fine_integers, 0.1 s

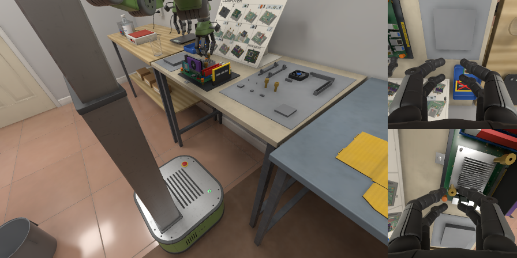R 447 191 872, -1 0 -100, -98 -22 1, 21, tips 18 -19 147, 18 19 147, -18 18 146, -18 -18 147. L 460 398 952, 0 0 -100, 4 100 0, 28, tips 18 22 146, 18 -22 147, -18 -23 147, -18 22 146. Base. Camera -132 -549 1193, 37 65 -66, 80 -59 -13
44745,19141,87235,24461,-19625,-145,2131,1842,-1863,14678,1842,1868,14678,-1842,1796,14643,-1842,-1802,14665,46009,39835,95174,-642,-31403,-34,2788,1843,2199,14625,1842,-2188,14685,-1842,-2259,14663,-1842,2243,14647,0,0,0

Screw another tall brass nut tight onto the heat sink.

43867,18711,87268,28809,-12503,-55,2142,1842,-1826,14676,1842,1835,14671,-1842,1775,14630,-1842,-1811,14681,46011,39819,95179,-643,-31404,-38,2775,1843,2201,14623,1842,-2133,14679,-1842,-2268,14658,-1842,2252,14642,-12,1,0
